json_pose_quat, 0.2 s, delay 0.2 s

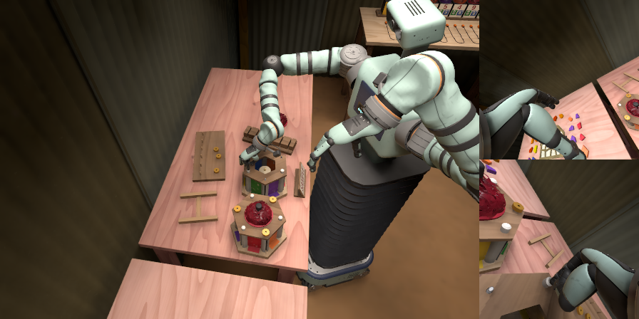R 492 -77 1032, 1 0 -100, 100 -2 1, 0, tips 18 37 67, 15 39 104, 5 36 62. L 419 344 1529, 0 0 -100, -100 0 0, 81, tips 13 10 103, 18 -89 104, 3 -90 105. Base. Camera 685 683 1987, -13 -64 -76, -97 24 -3
{"right": {"position": [0.492, -0.077, 1.032], "rotation": [0.001, 0.716, 0.699, 0.004], "gripper": 0.000, "thumb": [0.018, 0.037, 0.067], "index": [0.015, 0.039, 0.104], "middle": [0.005, 0.036, 0.062]}, "left": {"position": [0.419, 0.344, 1.529], "rotation": [0.001, -0.707, 0.707, -0.002], "gripper": 0.081, "thumb": [0.013, 0.010, 0.103], "index": [0.018, -0.089, 0.104], "middle": [0.003, -0.090, 0.105]}, "base": [0.000, 0.000, 0.000]}

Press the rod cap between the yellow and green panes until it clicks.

{"right": {"position": [0.477, -0.092, 1.048], "rotation": [0.000, 0.715, 0.699, -0.001], "thumb": [0.019, 0.038, 0.068], "index": [0.014, 0.043, 0.106], "middle": [0.005, 0.037, 0.062]}, "left": {"position": [0.422, 0.344, 1.528], "rotation": [0.000, -0.707, 0.707, -0.001]}}
